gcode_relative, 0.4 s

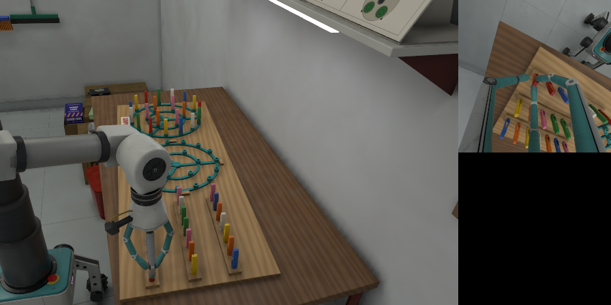R 448 -518 78, 0 0 -100, -2 100 0, 16, tips 0 -20 199, 10 4 199, -10 4 199. Base. Camera 436 -1111 769, 24 81 -54, 97 -24 7

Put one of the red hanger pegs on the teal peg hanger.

G91 G1 X0.6 Y2.5 Z49.0 A0.0 B0.0 C0.0 S1.3
